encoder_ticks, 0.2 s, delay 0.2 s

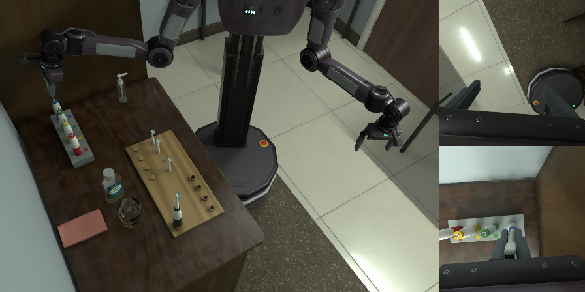R joints 9 19 84 85 -22 -90 -3, 197 -737 191, 14 -24 -96, -87 -49 0, 11. L joints 0 0 37 96 1 -97 -38, 375 457 106, 0 0 -100, 0 -100 0, 110. Torso joints 843. Base. Camera 1217 -239 1256, -59 8 -80, 4 100 7
2148,2264,3007,3014,1802,1024,2013,11,2051,2052,2471,3143,2059,948,1614,110,843,0,0,2048

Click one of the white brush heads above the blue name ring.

2143,2260,3005,3008,1803,1036,2014,0,2052,2052,2471,3143,2059,948,1614,110,843,0,0,2048
